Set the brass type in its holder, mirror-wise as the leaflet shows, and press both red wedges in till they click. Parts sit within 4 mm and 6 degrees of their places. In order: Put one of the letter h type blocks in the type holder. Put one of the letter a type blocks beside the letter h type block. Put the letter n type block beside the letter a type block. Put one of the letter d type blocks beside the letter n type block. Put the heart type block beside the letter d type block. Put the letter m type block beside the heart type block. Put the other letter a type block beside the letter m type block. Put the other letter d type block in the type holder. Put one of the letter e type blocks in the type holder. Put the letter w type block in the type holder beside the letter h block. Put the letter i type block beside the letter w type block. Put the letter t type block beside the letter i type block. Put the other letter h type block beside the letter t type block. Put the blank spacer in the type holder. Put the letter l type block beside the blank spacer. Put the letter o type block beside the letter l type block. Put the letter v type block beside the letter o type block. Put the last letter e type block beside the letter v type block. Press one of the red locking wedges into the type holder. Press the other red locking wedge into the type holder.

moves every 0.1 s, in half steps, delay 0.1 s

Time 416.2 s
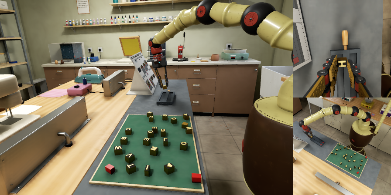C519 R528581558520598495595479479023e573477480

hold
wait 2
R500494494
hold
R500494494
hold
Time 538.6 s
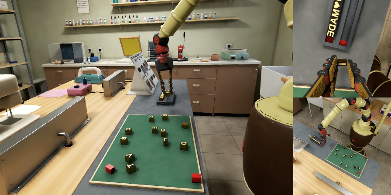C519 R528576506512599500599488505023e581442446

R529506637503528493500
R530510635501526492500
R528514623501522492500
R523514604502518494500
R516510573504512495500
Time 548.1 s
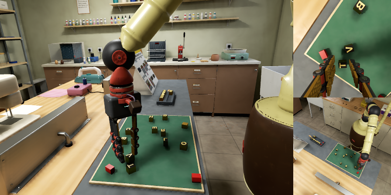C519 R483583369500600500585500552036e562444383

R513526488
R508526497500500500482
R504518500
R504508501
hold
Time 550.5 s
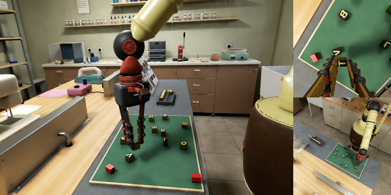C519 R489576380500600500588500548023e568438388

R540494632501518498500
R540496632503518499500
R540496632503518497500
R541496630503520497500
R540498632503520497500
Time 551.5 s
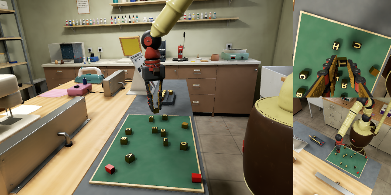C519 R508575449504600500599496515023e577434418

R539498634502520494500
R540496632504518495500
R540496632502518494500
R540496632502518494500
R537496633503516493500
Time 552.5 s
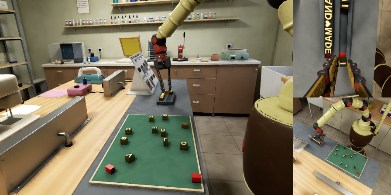C519 R528576517515599496598485485023e579447454

R535512617503508493500
R529512600502508494500
R520512568502506494500
R512508541501502496500
R504502517
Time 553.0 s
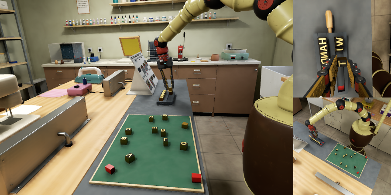C519 R536581544520598494595479478023e578463472

hold
hold
hold
hold
hold
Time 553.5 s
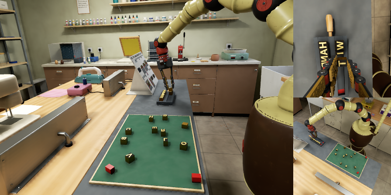C519 R536581545520598495595479478023e578464472

R500496496
R500496494
hold
hold
hold
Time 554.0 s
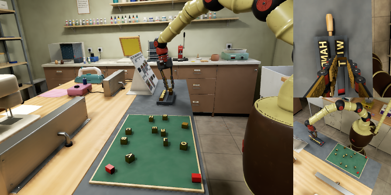C519 R536581544520598495595479478023e578464472

R501508498
R501518498
R501522496500502500500
R499516497
R499508497
R499504497
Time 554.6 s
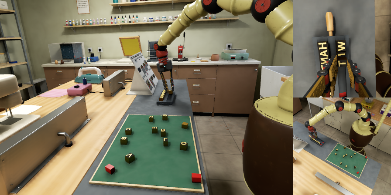C519 R536586544520598495595479477023e577467473

R499502497501500503500
R499502497502500505500
R501502498504500512500
R503502497506500522500
R507504499507500526500
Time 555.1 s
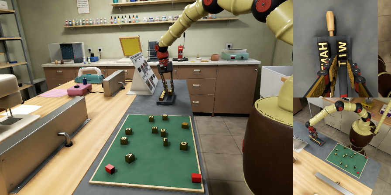C519 R536588544515599496596485477023e580464473

R508502501507500526500
R509500506504500517500
R506498507
hold
hold
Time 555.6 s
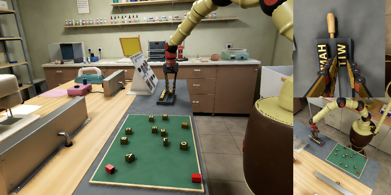C519 R538589545500600500597500477023e586460472

hold
R502498501500500500515
R502498501500500500508
hold
hold
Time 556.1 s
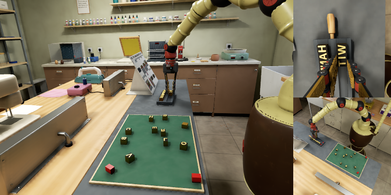C519 R538589545500600499597499477023e585460472

hold
R501498496
hold
hold
hold
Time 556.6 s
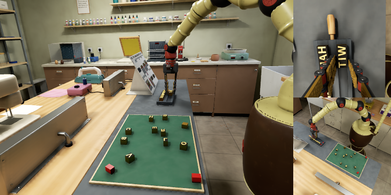C519 R538589546500600500597500477032e585460472

hold
R501488498
R501478498
R501464496
R500458494500500500504
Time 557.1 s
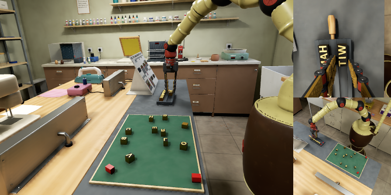C519 R538587546500600500597500477032e586459472

R496456483500494500500
R489462468500486500500
R476466441500474500500
R463472414500462500500
R453480391500450500500
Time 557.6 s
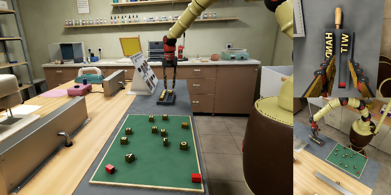C519 R533577535500600500600500495036e586450463

R447486380500442500500
R445492373500440500500
R445496373497438501500
R445498373497438501500
R445498373497438501500
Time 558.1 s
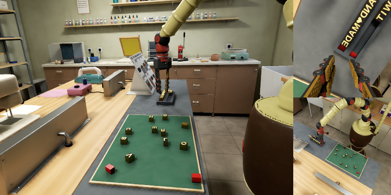C519 R520576506500600500591500542036e582443449

R445498373500436500500
R445504373498436499500
R445508373497434501500
R446512375497436501500
R451514386497442501500
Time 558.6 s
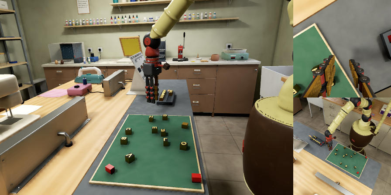C519 R504578470500600501548499588036e574439431

R458514401497450501500
R472514431497464501500
R484510459497476501500
R493504484
R499500497
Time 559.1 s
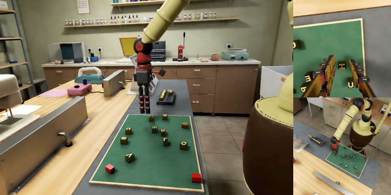C519 R497581454501600500521500598036e569441424

R502498501499500502500
hold
hold
hold
hold
R503496503
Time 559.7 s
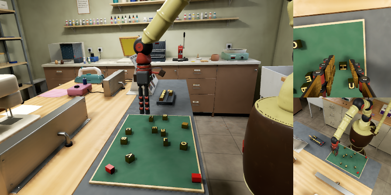C519 R496582454500600500520500598036e569441424

R505496504
R505496504
hold
hold
hold
R516502498
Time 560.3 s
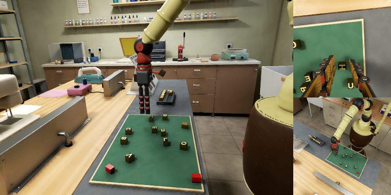C519 R497582455500600500521500598036e569441424

R528506494
R535514494
R527518496
R519526497
R509526499500498500482
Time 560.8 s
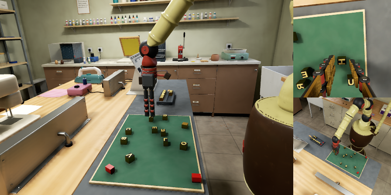C519 R503586453500600500521500598036e571441424

R504520500
R502510501500500500500
hold
hold
hold
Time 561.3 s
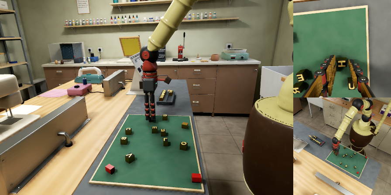C519 R503589453500600500520500598028e569443425

hold
hold
hold
R504488501
R504476501
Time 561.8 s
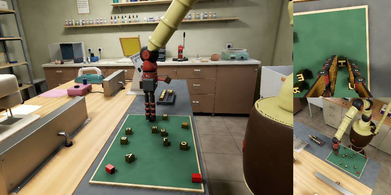C519 R503589453500600500520500598023e569443425

R504458501
R504450501
R506452513500506500500
R513462527500516500500
R522472554500530500500
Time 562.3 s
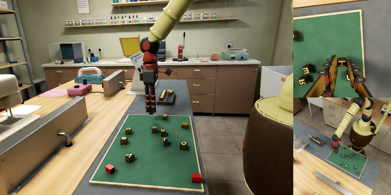C519 R504579456500600500525500597023e574437424

R530476581501544498500
R538484604501554498500
R542488616503562499500
R547494620505564498500
R547496620507566494500
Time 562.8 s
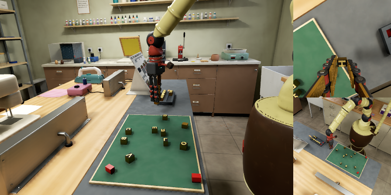C519 R512576478501600500563499578023e578437432

R547496620507564492500
R545496619506564491500
R545500619506564491500
R547504620506562490500
R547506620505560487500
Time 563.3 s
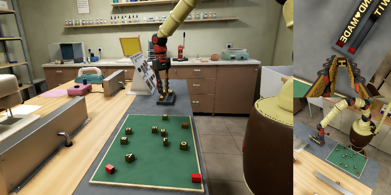C519 R525576513509600501596491525023e580445451

R546508617503560486500
R539512606503554486500
R535514589503546488500
R525512562501532492500
R516506536502520494500
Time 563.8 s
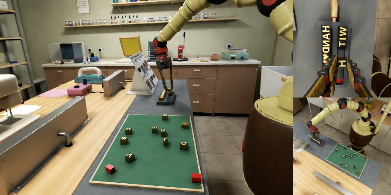C519 R535580539519598495596480482023e578460469

R507500514
R502498501503502499500
R501496496500500500500
hold
hold
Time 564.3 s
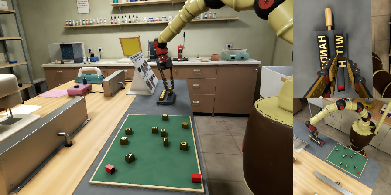C519 R535581541520598495595479478023e578462470

R501498498
hold
R500496494
R499496491
hold
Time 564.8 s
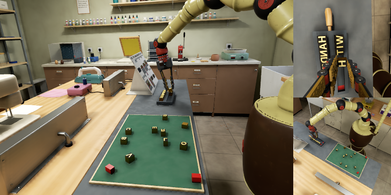C519 R535581540520598495595479478023e578462470

hold
hold
R500506500
R499516502
R502522501
R501518498
